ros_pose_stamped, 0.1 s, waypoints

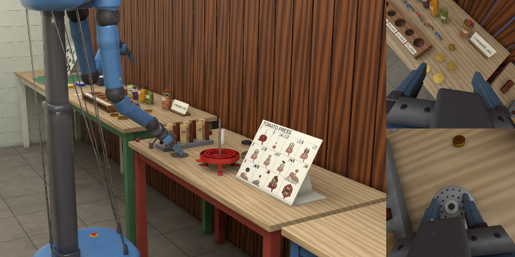R 484 -150 781, 66 -18 -73, -26 -97 0, 48. L 460 512 1196, 53 41 -74, 62 -79 0, 94. Base. Camera -915 -2799 1673, 47 85 -25, 87 -49 0
right_pose: {position: {x: 0.4837, y: -0.1497, z: 0.7815}, orientation: {x: 0.923, y: -0.122, z: 0.362, w: 0.049}}
right_gripper: {position: 0.0476}
left_pose: {position: {x: 0.4600, y: 0.5122, z: 1.1955}, orientation: {x: -0.883, y: -0.303, z: -0.338, w: 0.117}}
left_gripper: {position: 0.0940}
base: {forward: 0.0000, left: 0.0000, turn_left: 0.000}

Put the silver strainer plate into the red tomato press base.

right_pose: {position: {x: 0.4836, y: -0.1495, z: 0.7815}, orientation: {x: 0.924, y: -0.120, z: 0.360, w: 0.048}}
left_pose: {position: {x: 0.4603, y: 0.5114, z: 1.1958}, orientation: {x: -0.884, y: -0.301, z: -0.339, w: 0.118}}
